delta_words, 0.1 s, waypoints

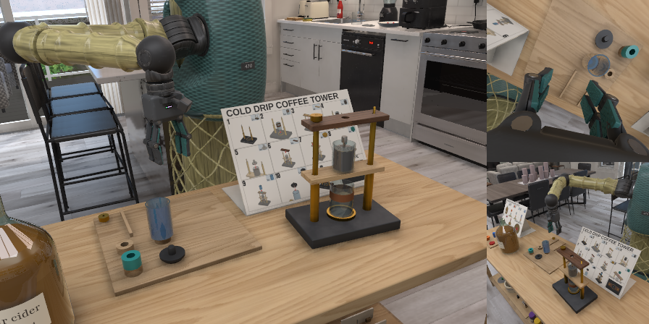R -197 360 946, 2 100 -1, -78 0 -62, 62. Camera 571, -2 38 92, 100 5 0

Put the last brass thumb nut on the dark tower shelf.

R left 100 down 50 away 10 ccw 36 tipleft 1 close 1
